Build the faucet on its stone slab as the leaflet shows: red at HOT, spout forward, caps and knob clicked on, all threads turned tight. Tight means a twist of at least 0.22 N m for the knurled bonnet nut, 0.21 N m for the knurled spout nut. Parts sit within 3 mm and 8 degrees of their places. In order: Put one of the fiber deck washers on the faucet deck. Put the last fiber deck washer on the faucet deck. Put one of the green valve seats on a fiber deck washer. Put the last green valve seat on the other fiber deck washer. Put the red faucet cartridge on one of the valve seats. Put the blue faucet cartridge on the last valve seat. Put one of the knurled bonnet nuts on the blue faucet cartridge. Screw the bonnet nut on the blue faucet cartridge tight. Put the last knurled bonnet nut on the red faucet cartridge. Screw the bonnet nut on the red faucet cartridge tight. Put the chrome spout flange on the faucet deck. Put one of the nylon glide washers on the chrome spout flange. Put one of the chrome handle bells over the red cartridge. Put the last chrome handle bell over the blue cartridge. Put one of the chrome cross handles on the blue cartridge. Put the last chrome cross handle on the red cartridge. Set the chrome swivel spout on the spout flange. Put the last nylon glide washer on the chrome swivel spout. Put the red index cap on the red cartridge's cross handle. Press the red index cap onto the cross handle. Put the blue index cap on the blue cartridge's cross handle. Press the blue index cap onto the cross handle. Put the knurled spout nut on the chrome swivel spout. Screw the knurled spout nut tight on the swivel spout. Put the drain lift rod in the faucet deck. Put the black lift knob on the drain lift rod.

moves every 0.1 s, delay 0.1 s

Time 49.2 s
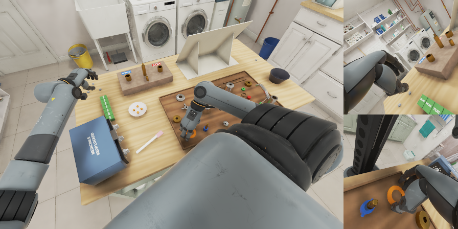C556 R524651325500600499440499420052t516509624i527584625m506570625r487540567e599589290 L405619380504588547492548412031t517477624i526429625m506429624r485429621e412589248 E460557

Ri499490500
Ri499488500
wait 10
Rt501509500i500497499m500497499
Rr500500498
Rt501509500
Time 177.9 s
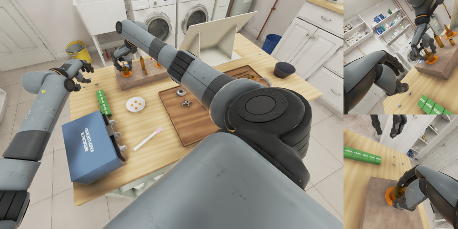C556 R437625410499600497400499508036t517519624i526572625m506571625r487540566e512569340 L405608379504588547492547412031t517477624i526429625m506429624r485429621e410586247 E460557

Rt502527492i499489497m500491496
Rt502526493i499487497m500489497r500500497
R499498499500502500500t502524494m500490497r500500497
R499498499500505499500t502523494i499488497
R500499500499516499500t502521495i499490498m500492498r500500497e521514502
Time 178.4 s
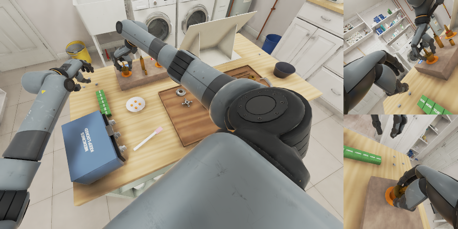C556 R437625410499600497401499510034t516521624i526572624m506571624r487540562e513570340 L405608379504588547492547412031t517477624i526429625m506429624r485429621e409586247 E460557

R500499500499528499500t502518496i499492498m500493498
R500499499500538499500t502517497i499493499m500494499r500501497e525531492
R500499500500545499500t502515497
R500499500499549499500t503514497i499493499m500495498r500501498
R500500500499550498500t502513497i500494499m500495498r500501499
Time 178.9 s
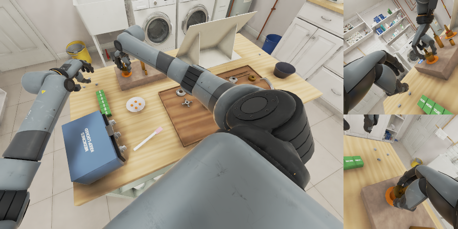C556 R437626410499600496420502560034t516521624i526572625m506571625r487541558e523582337 L405608379504588547492547412031t517477624i526429625m506429624r485429621e409586247 E460557

R499500500500550498500t502512498m500496499r500501499
R499500500500550498500t502513498r500501499
R500500500499550498500t502517497i499493499m500495499
R500500500499547498500t503518496m500494498
R500500499499536498500t503517497
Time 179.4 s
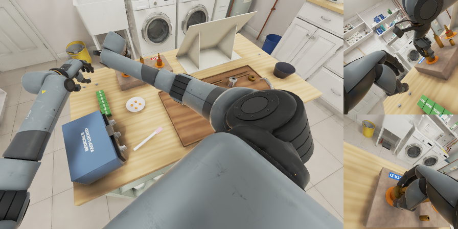C556 R437625410498600497509503599034t516520624i526571625m506571624r486542556e505581331 L405608379504588547492547412031t517477624i526429625m506429624r485429621e409586247 E460557

R500500499499523498500t502512498i500496499m500496499
Rt501504500i500498500m500499500
R500500500500498499500t500499500i500501500m500501500
R500500500500484500500t500499500i500501500m500501500
R500500500500472500500t500498500i500502500m500502500
